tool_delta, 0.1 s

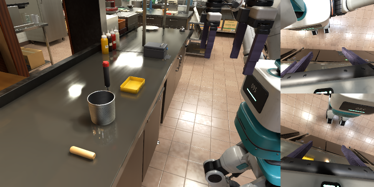R 305 268 832, 0 100 0, -14 0 -99, 128. L 328 216 558, 0 100 0, -14 0 -99, 128. Base. Camera 620, 1 52 85, 100 -2 0

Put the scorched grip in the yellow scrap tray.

hold
